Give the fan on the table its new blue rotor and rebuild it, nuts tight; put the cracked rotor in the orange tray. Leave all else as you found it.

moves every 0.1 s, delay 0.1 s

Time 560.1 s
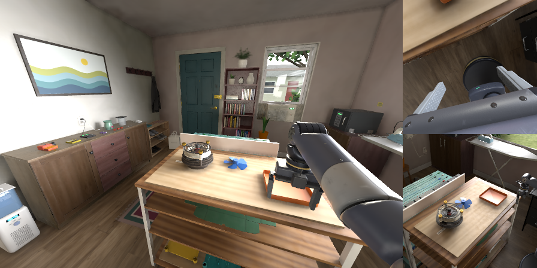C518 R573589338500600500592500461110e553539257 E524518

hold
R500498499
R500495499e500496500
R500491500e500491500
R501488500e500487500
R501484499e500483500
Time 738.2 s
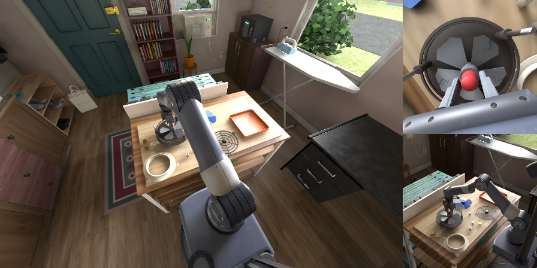C552 R451674399500600500532500405041e488569339 E478552

R501499499500555500500
R501499500500552500500
R501499500500540500500
R501500499500521500500
hold
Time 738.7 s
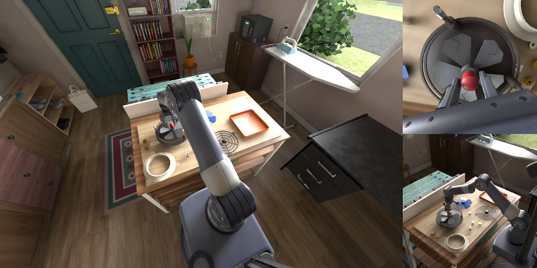C552 R451674400500600500434500425041e488569339 E478552

hold
hold
R501499500500499500492
hold
R501499499500500500492
R501499499501500500492
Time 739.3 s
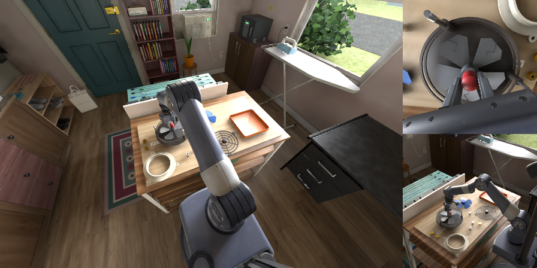C552 R451674400500600500431500427033e488569340 E478552

hold
hold
R501499499500489500492
R501499499500468500500
R501499499500452500500
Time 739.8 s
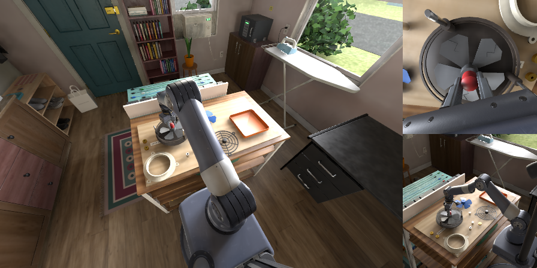C552 R451674400500600500436500423031e488569339 E478552

R501499500500447500500
R501499500501445500500
R501499500501446500500
R501499500500446500500
R501499500500445500500
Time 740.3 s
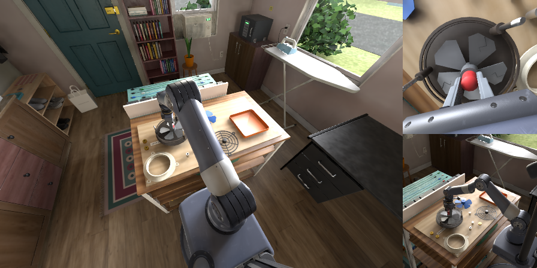C552 R451674400500600500527500404031e488569339 E478552

R501499500501444501500
R501499500500444501500
R501499500500444501500
R501499500500445501500
R501499500500445501500
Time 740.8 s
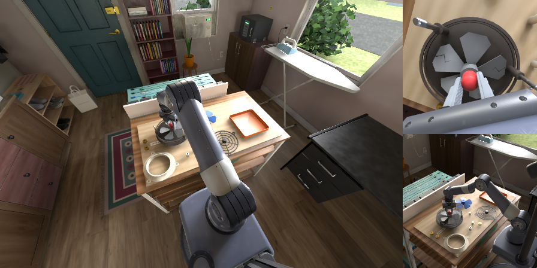C552 R451674400500600500597500475031e488569340 E478552

R501499500500445501500
R501499500500446501500
R501499500500445501500
R501499500500446501500
R501499500500446501500
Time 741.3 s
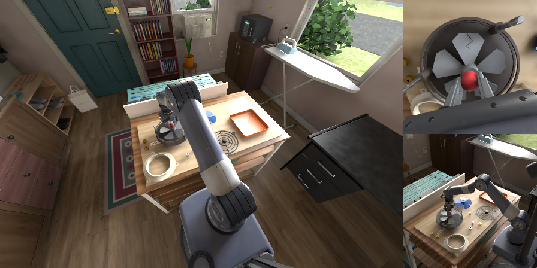C552 R451674400501600500571499571031e488569339 E478552

R501499500500445501500
R501499499499445501500
R501499499499445500500
R501499499500446500500
R501499499500444500500
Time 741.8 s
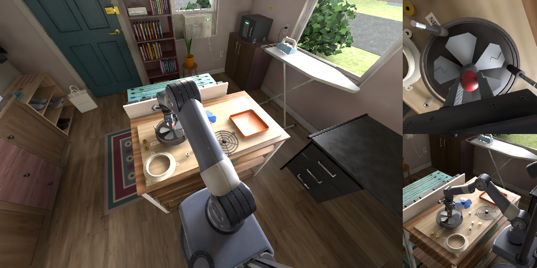C552 R451674400500600501477500597031e488569339 E478552

R501499499500445500500
R501499499500444500500
R501499499500446500500
R501499499500445500500
R501499499500446500500
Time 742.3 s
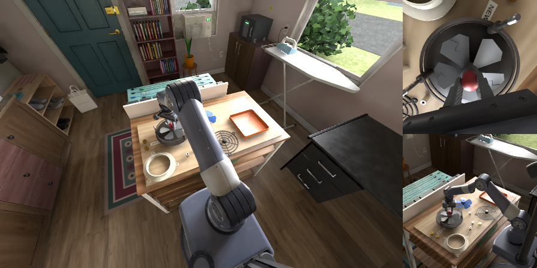C552 R451674400500600501404500530031e488568339 E478552

R501499499500460500500
R501499499500481500500
hold
hold
R501499499500500500510
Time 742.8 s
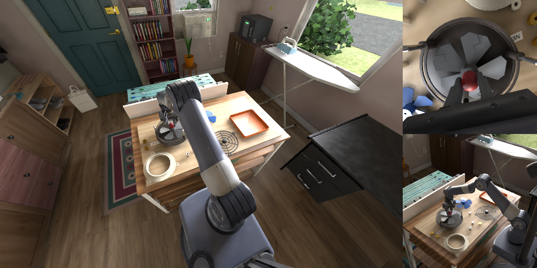C552 R451674400500600500404500472031e488568339 E478552

hold
hold
R501499500
R501499500500503500500
R501499500500519500500
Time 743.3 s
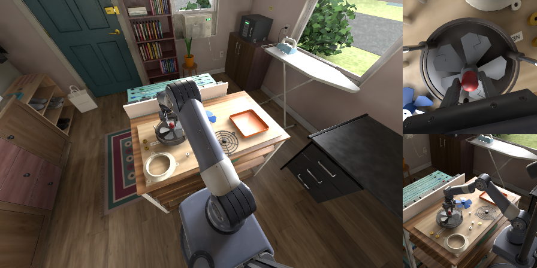C552 R451673400500600500404500472041e488568339 E478552

R501499499500536500500
R501499499500545500500
R501499499500546500500
R501499500500546500500
R501500500500547500500
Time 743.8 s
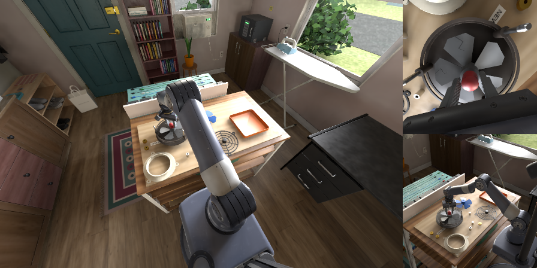C552 R451673400500600500406500533041e488568339 E478552

R501500499500548500500
R501499499500547500500
R501499499500548500500
R501499500500547500500
R501499499500546500500
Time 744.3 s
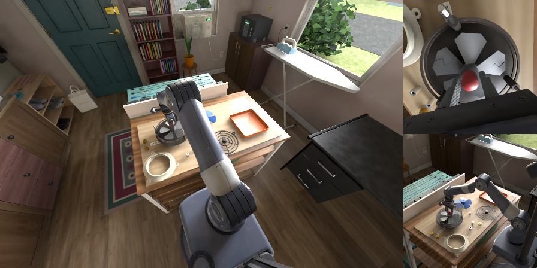C552 R451673400500600500466500594041e488568339 E478552

R501499499500541500500
R500499499500525500500
R500499500500509500500
hold
hold
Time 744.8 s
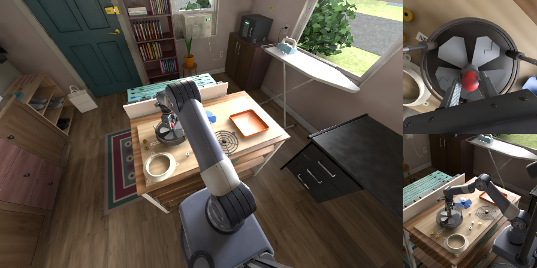C552 R451673400500600500524500597041e488569339 E478552

R501499499500500501492
hold
R502499499500500500492
R501500499500499500492
hold
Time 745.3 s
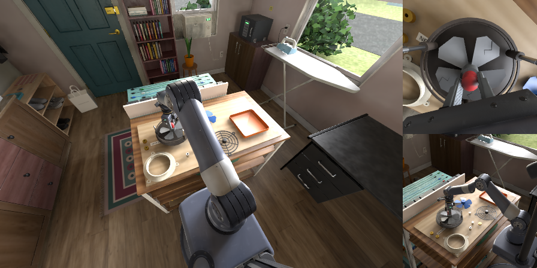C552 R451673400500600500524500597031e488568339 E478552

hold
R501500499500497500492
R501499499500479500500
R501499499500460500500
R501499500500450500500
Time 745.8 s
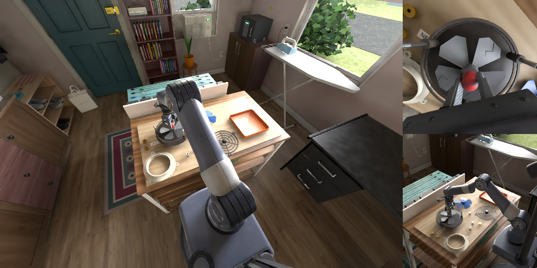C552 R451673400500600500511500599031e488568339 E478552

R501498500500447500500
R501498500500447500500
R501498500500447500500
R501497500501448500500
R501497500501452500500
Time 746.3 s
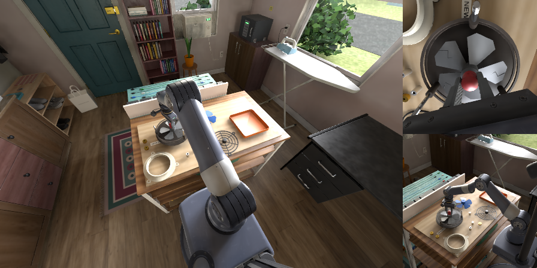C552 R451673400500600500424500565031e488569339 E478552

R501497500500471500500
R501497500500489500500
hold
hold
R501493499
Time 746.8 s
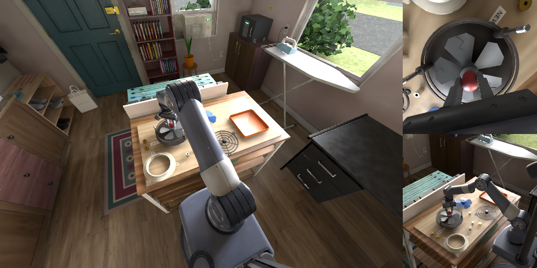C552 R451673400500600500403500523031e488568339 E478552

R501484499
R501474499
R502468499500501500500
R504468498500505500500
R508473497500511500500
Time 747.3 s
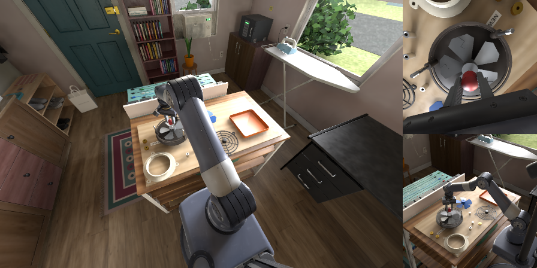C552 R451663400500600500403500524031e490564336 E478552

R517483494500524500500
R525490491500537500500
R530495489500546500500
R532498487500550500500
R534500487500551500500
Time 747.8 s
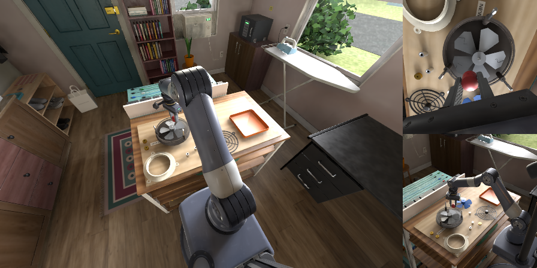C552 R461654396500600500429500570031e496555331 E478552

R534500487500551500500
R534499488499552500500
R533499488499552500500
R533499488500552500500
R532499487500551499500
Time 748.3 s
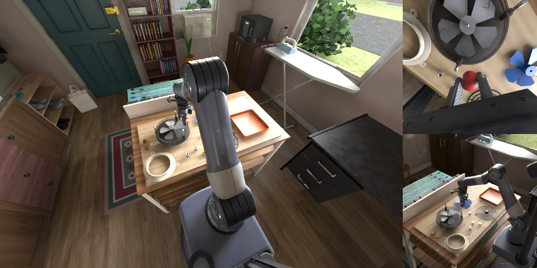C552 R479655390500600500518500598031e506547327 E478552

R533499487500552499500
R533500488500551500500
R529505489500544500500
R523512492500535500500
R514524495500523500500
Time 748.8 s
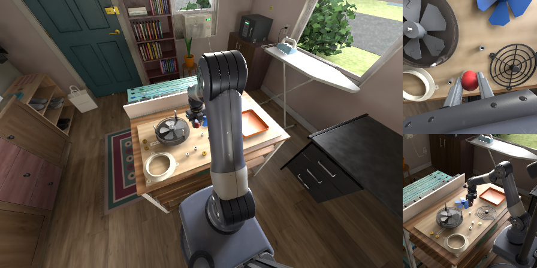C552 R495656384500600500589500545031e514542322 E478552

R506533497500510500500
R502538498500503500500
R501539499
R501541500500500500500
R500540500
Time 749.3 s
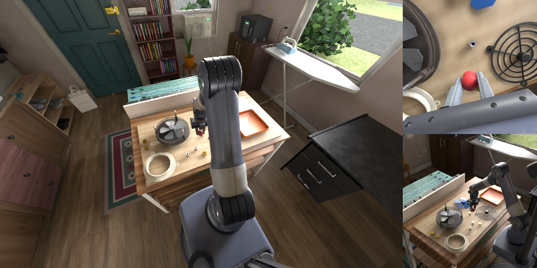C552 R499673383500600500597500525031e513549331 E478552

R500540499
R500538499
R501531500
R501521500
R501512499
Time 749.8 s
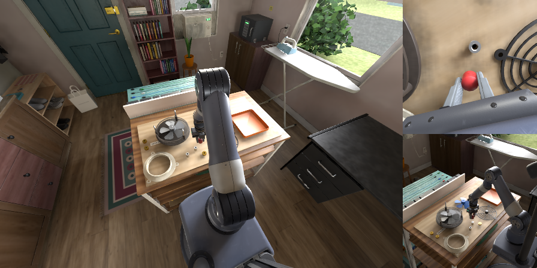C552 R499694383500600500597500525031e510562343 E478552

R500506499
hold
hold
R500502499500500500516
hold
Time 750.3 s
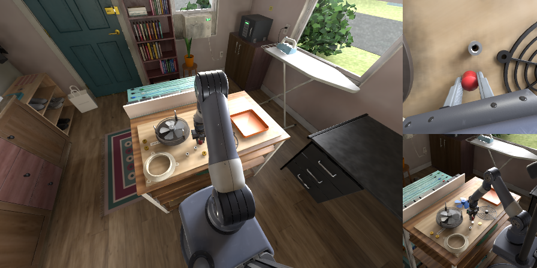C552 R499697383500600500597500525031e510564345 E478552

hold
hold
R501494500
R501486500
R500476499
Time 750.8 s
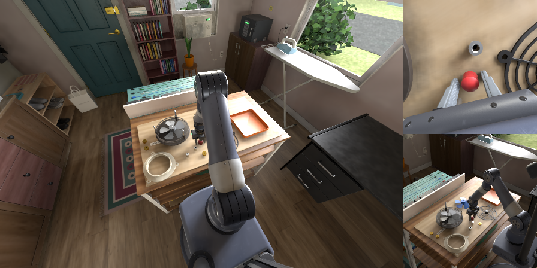C552 R499697383500600500597500525047e510564345 E478552

R500464499
R500458499
R501457499
R501457499
R501456499
